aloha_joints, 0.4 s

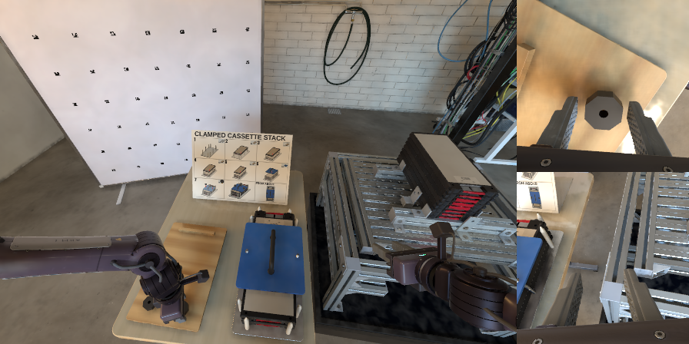R joints 93 103 -123 138 -15 -29 -95, 441 -286 217, 75 16 -65, 21 -98 0, 41. L joints 72 58 -116 111 -54 -23 -112, 331 245 -1, 0 0 -100, -94 -33 0, 50. Torso joints 738. Base. Camera 137 6 721, 74 6 -67, 8 -100 0
[1.254, 1.006, -2.022, 1.944, -0.934, -0.404, -1.960, 0.45, 1.629, 1.793, -2.138, 2.414, -0.260, -0.504, -1.663, 0.37, 0.738, 0.000, 0.000, 0.000]

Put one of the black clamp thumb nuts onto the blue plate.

[1.243, 0.997, -2.025, 1.929, -0.922, -0.405, -1.967, 0.45, 1.629, 1.793, -2.138, 2.414, -0.260, -0.505, -1.663, 0.37, 0.738, 0.000, 0.000, 0.000]
